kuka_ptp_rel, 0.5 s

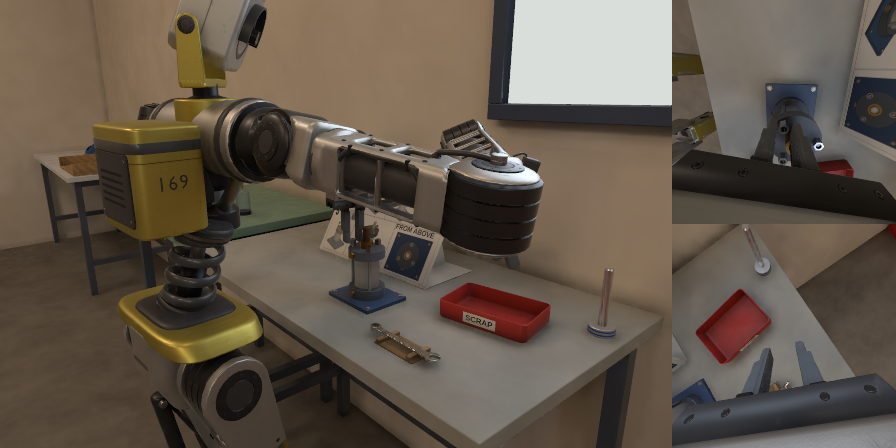R joints -12 82 13 135 -117 87 68, 362 -375 199, 37 -18 -91, -44 -90 0, 32. L joints 71 17 -77 103 -107 101 155, 385 12 147, 0 0 -100, 96 -29 0, 20. Torso joints 466. Base. Camera -364 -765 473, 64 72 -26, 74 -67 -2

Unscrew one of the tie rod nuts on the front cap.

R: PTP_REL {A1 -0.09, A2 -0.15, A3 0.16, A4 0.01, A5 -0.05, A6 0.11, A7 -0.10}
L: PTP_REL {A1 2.68, A2 0.31, A3 -1.65, A4 0.23, A5 2.41, A6 -1.22, A7 -28.05}
